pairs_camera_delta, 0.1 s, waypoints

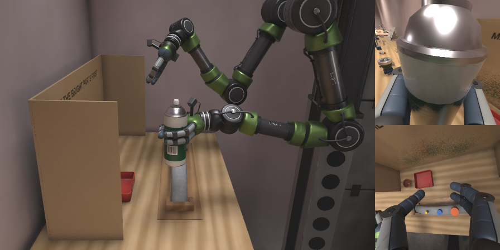R -137 -171 1161, -52 85 11, -2 -14 99, 49, tips 0 -34 145, 12 33 146, -12 33 147. L -62 32 861, -63 30 -71, -77 -25 58, 6, tips 0 12 142, 12 -11 143, -12 -12 144. Base. Camera 609, 4 -94 -35

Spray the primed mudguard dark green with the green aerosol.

R: position x=-1 y=+1 z=+0 rotation rx=-0.1 ry=+0.1 rz=+0.1 grip=+1 thumb thumb_x=+0 thumb_y=+0 thumb_z=+0 index index_x=+0 index_y=+0 index_z=+0 middle middle_x=+0 middle_y=+0 middle_z=+0 | L: position x=-1 y=+0 z=+0 rotation rx=+0.4 ry=+0.4 rz=-0.3 grip=-6 thumb thumb_x=+0 thumb_y=-17 thumb_z=-8 index index_x=+0 index_y=+8 index_z=-2 middle middle_x=+0 middle_y=+11 middle_z=-3 | base forward=-14 left=-13 turn_left=+1.3
